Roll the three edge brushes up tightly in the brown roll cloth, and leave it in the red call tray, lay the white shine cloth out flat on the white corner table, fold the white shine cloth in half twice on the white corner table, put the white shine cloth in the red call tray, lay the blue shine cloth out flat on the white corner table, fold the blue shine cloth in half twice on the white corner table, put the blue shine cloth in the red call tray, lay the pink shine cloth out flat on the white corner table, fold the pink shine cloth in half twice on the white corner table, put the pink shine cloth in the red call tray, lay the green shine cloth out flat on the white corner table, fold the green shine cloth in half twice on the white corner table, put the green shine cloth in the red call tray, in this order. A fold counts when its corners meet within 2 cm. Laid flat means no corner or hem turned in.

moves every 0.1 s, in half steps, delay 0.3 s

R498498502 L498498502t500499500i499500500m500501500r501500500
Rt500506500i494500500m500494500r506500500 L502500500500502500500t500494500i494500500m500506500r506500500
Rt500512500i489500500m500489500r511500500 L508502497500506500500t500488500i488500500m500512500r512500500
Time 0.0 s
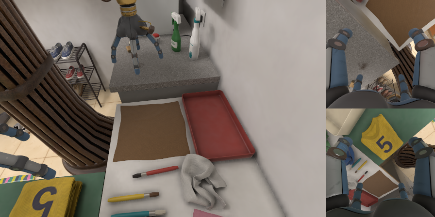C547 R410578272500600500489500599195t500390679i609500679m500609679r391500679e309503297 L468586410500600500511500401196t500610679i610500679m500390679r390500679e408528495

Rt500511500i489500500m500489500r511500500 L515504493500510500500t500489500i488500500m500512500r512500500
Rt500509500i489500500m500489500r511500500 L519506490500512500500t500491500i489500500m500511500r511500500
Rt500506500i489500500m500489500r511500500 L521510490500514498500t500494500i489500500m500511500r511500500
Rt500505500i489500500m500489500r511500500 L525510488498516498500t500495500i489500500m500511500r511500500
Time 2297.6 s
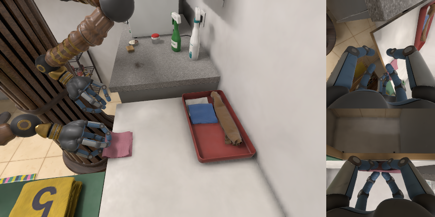C547 R435641330579560509534443575018t500479673i517499671m499517671r485500670e301568262 L419632380564575485568453555054t500537679i537500678m500463679r463500678e463528393

Rt500506498i492502496m501490495r507499497e498496498
Rt500505498i492502496m501491495r507499497
Rt500500501i499503501m502498500r500499501
Rt500498502i503503503m502501502r497499503
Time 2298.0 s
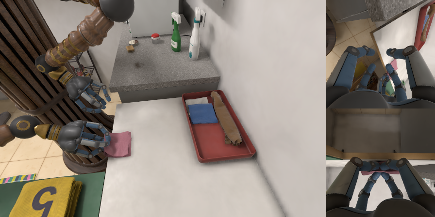C547 R435640330581557509532443575012t500483673i514497671m498514671r488501670e300567262 L419632380564575485568453555054t500537679i537500678m500463679r463500678e463528393

R498500502i502503502
Rt500501501i500502501m501498500r500499501
Ri498501500
Rt500502500m501497499
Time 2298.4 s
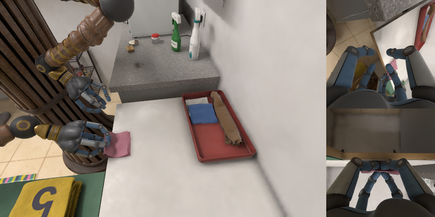C547 R435641330581558509532443575016t500481675i516499673m499516674r486501673e300567262 L419632380564575485568453555054t500537679i537500678m500463679r463500678e463528393

Rt500502499i497501499m501496498r503499499
R498500502i497501499
Rt500502499
R498500502i497502499m501496499
hold
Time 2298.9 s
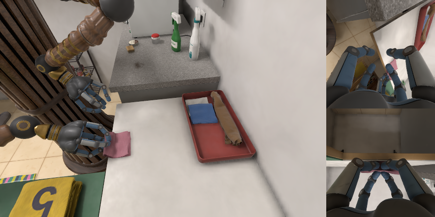C547 R435641330581558509532443575014t500482675i515498674m499516674r487501673e300567262 L419632380564575485568453555054t500537679i537500678m500463679r463500678e463528393

hold
Rt500503499
Rr503499499
Ri496502498m501495497
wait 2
Rm501495498
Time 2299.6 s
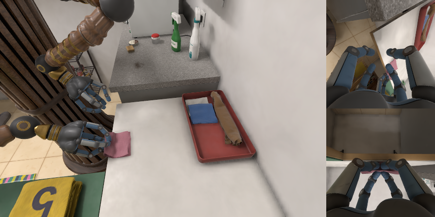C547 R435641330581558509532443575013t500483675i515498674m499515675r487501674e300568263 L419632380564575485568453555054t500537679i537500678m500463679r463500678e463528393

hold
hold
Rt500503499
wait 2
Rr504499499
Ri495502499
Rm501494497
Rt500504498i495502498
Rr504498498
hold
Re485512511
Re470524526
Re466526531
Re470526530
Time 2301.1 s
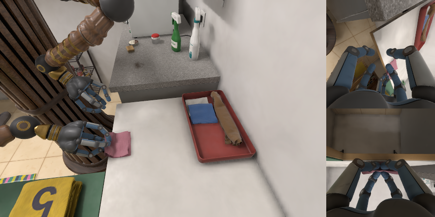C547 R435641330581558509532443575012t500483676i514498675m498515675r487502674e299569264 L419632380564575485568453555054t500537679i537500678m500463679r463500678e463528393

hold
hold
hold
hold
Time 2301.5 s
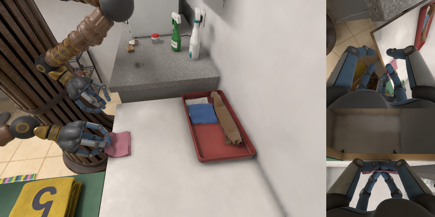C547 R435641330581558509532442575012t500483676i514498675m498515675r487502674e293574269 L419632380564575485568453555054t500537679i537500678m500463679r463500678e463528393

R502492502500498502500
R506486502500498506500e537470463
R510480501499496508500e552460452
R512476503499494510500
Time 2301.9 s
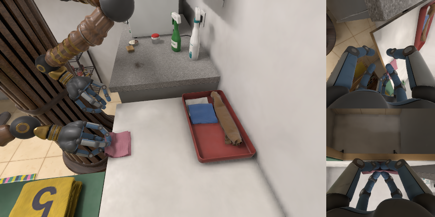C547 R435640330581558510532443575012t500483676i514498675m498515675r487502674e294573268 L419632380564575485568453555054t500537679i537500678m500463679r463500678e463528394

R512472503499496510500
R514472503499496508500t500505498i494502497m502492496r506498497
R518470505499494508500t500504499i495502498m502494497r504498498
R524468504498494506500
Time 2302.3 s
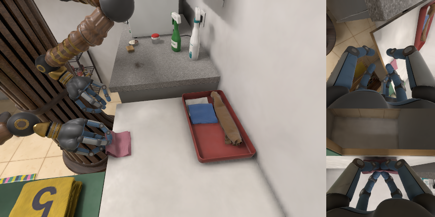C547 R437636330576564512534445577012t500483676i514498675m498515675r487502674e306564258 L419632380564575485568453555054t500537679i537500678m500463679r463500678e463528393

R528466504498494504500t500504498m502493497r505498498
R530464502498494504500t500505498i494502497
R532464503498496504500
R530466504498496504500
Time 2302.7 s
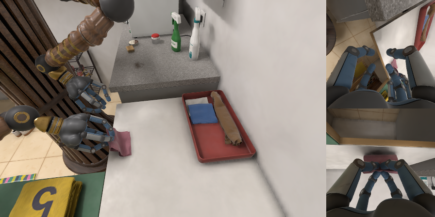C547 R443630330572568515533448579012t500483677i514498675m498515675r487502675e319555251 L419632380564575485568453555054t500537679i537500678m500463679r463500678e463528393

R524472504498496504500m502492496r506498497
R518480503t500505497
R508488503500498500500
hold
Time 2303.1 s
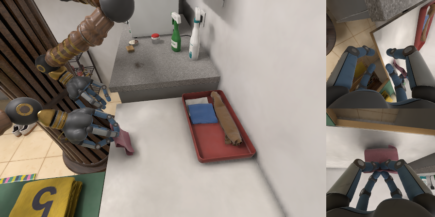C547 R449623330569570517532450580011t500484677i514498675m499515676r488502675e332545247 L419632380564575485568453555054t500537679i537500678m500463679r463500678e463528393

hold
hold
hold
hold
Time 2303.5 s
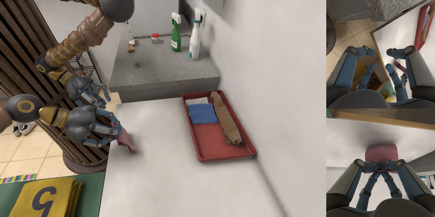C547 R450621330569571517532450580011t500484677i514498675m499514676r488502675e333543246 L419632380564575485568453555054t500537679i537500678m500463679r463500678e463528393

Re484520505
Re473544514
Re467552517
Re467554519
Re470554520
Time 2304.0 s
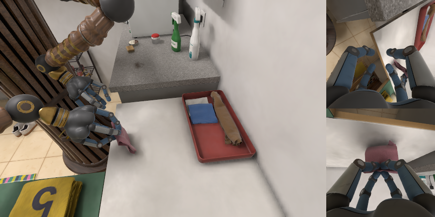C547 R450621330569570517532450580011t500484677i514498675m499514676r488502675e330548248 L419632380564575485568453555054t500537679i537500678m500463679r463500678e463528393

Re470558524
Re470560528
Re472558530
Re482538522
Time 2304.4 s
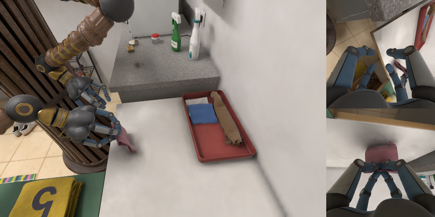C547 R450621330569571517531450580011t500484677i514498675m499514676r488502675e323560252 L419632380564575485568453555054t500537679i537500678m500463679r463500678e463528393

hold
hold
hold
hold
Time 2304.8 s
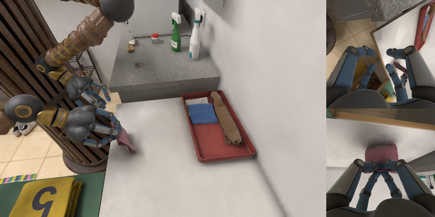C547 R450621331569570517531449580011t500484677i514498675m499514676r488502675e319568256 L419632380564575485568453555054t500537679i537500678m500463679r463500678e463528393

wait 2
R510492505
R525484506498498500500
R535476509498496502500
R541472513500496502500
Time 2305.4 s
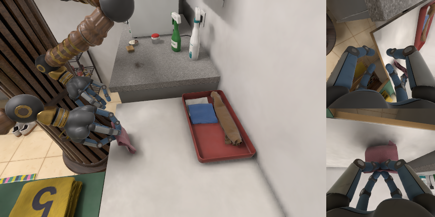C547 R450621330569570517532450580011t500484677i514498675m499514676r488502675e320568256 L419632380564575485568453555054t500537679i537500678m500463679r463500678e463528393

R547470514500496500500
R549470512498494500500
R549472514498494500500
R549478516500494500500
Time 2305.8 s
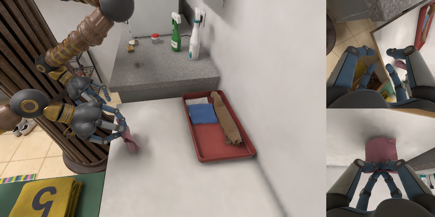C547 R459616332567571519530450581011t500484677i514498675m499514676r488502675e333565253 L419632380564575485568453555054t500537679i537500678m500463679r463500678e463528393

R550484518500494500500
R552488518498494500500
R554490524500492500500
R556490528500492498500
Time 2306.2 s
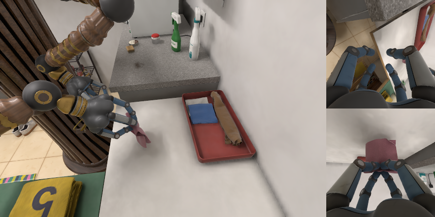C547 R470611335566572522527451583011t500484677i514498675m499514676r488502675e348561251 L419632380564575485568453555054t500537679i537500678m500463679r463500678e463528393

R556490528500492498500
R554490528500492498500
R550492528500492498500t500507496i491502495m501489494r509498495
R544494525500492498500t500506497i493502496m501491495r507498496
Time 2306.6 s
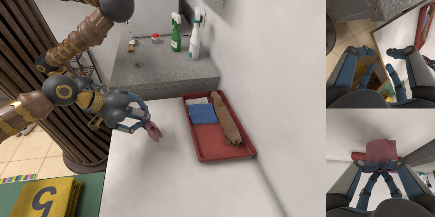C547 R483610340564572525522451585011t500484677i514498675m499514676r488502675e364558252 L419632380564575485568453555054t500537679i537500678m500463679r463500678e463528393

R534494519500494500500t500507496i491503495m501490494r508498495
R523494516500496500500t500506497i493503497m502492496r506498497
R511496511t500505497i494503497m502493496
R502498504
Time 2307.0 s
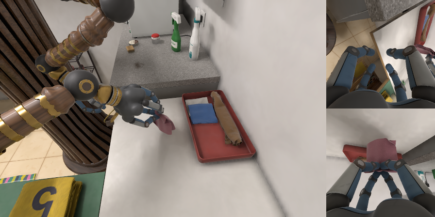C547 R494608346563572529516451586010t500484677i513497675m498514676r488502675e375556254 L419632380564575485568453555054t500537679i537500678m500463679r463500678e463528393

hold
hold
hold
hold
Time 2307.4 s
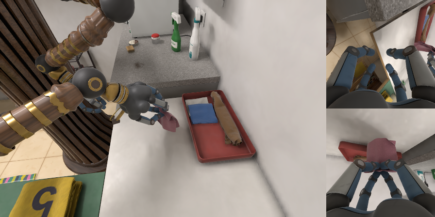C547 R496608347563572530515451586011t500484677i513497675m499514676r488502675e377556255 L419632380564575485568453555054t500537679i537500678m500463679r463500678e463528393

hold
hold
hold
hold
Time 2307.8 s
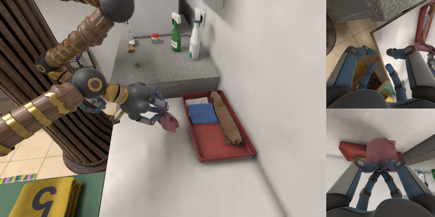C547 R496608347563572530515451586011t500484677i513497675m499514676r488502675e377556255 L419632380564575485568453555054t500537679i537500678m500463679r463500678e463528393

hold
Re504496498 L498498502e504500504
R498496502e504498496 Le506502506
Re504504496 Le507504507
Re504508496 Le507504507
Re506510496 Le507506507
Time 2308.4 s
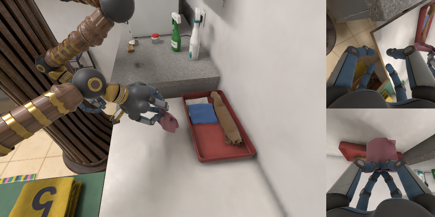C547 R496608347563572530515451586011t500484677i513497675m499514676r488502675e377556254 L419632380564575485569453555054t500537679i537500678m500463679r463500678e463528393

Re506512496 Le507508507
Re506512496 L500496502e509508509
Re506512496 Le507508509
Re506514496 Le507508509
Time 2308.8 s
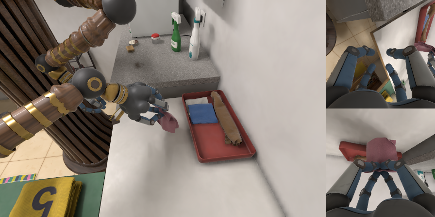C547 R496608347563572530515451586011t500484677i513497675m499514676r488502675e378558253 L419632380564575484569453555054t500537679i537500678m500463679r463500678e464530394

Re506514496 L498500502e507510509
Re506514498 L498500502e507510509
Re504512498 Le505508510
Re504510498 Le505506510
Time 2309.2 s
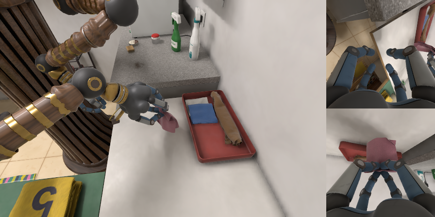C547 R496608347563572530515451586011t500484677i513497675m499514676r488502675e379561252 L419631380564575484569453555054t500537679i537500678m500463679r463500678e466532396

R498500504e502510498 Le505506508
Re502508500 L500500502e503504508
R500500502 L498502502
hold
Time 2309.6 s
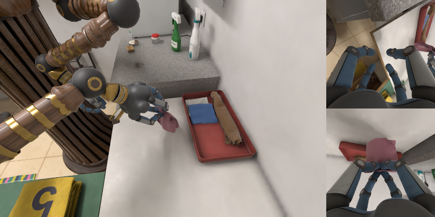C547 R496608347563572530515451586011t500484677i513497675m499514676r488502675e380563252 L419631380564575484569453555054t500537679i537500678m500463679r463500678e466534398

hold
hold
hold
hold
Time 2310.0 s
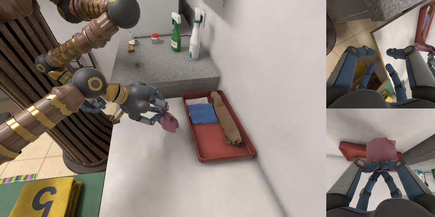C547 R496608347563572530515451586011t500484677i513497675m499514676r488502675e380563252 L419632380564575485568453555054t500537679i537500678m500463679r463500678e466534398

hold
Le511520511
Le520542519
Le526554524
Le522552522
Le518546519
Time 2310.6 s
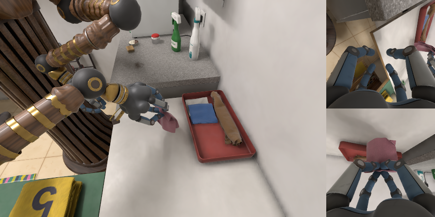C547 R496608347563572530515451586011t500484677i513497675m499514676r488502675e380563252 L419632380564575485568453555054t500537679i537500678m500463679r463500678e468539399

hold
hold
Le504508506
hold
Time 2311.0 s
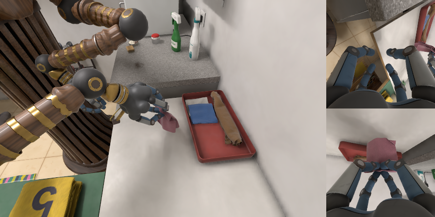C547 R496608347563572530515451586011t500484677i513497675m499514676r488502675e380563252 L419631380564575485569453555054t500537679i537500678m500463679r463500678e471548403

hold
hold
hold
hold
